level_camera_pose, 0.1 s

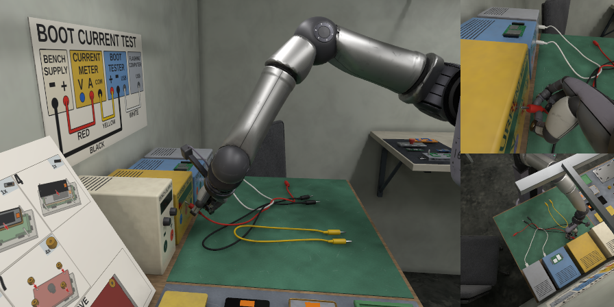R -86 337 740, -67 74 12, 41 23 88, 0, tips 6 30 88, 16 44 91, 6 37 53, -8 36 47. Base. Camera 1200, 0 26 96, 100 1 0
R479584435433574512541523588000t500500500i500500500m500500500r500500500 B500500500

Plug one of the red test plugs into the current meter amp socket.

R476584435434574512541523588000t511519489i504481484
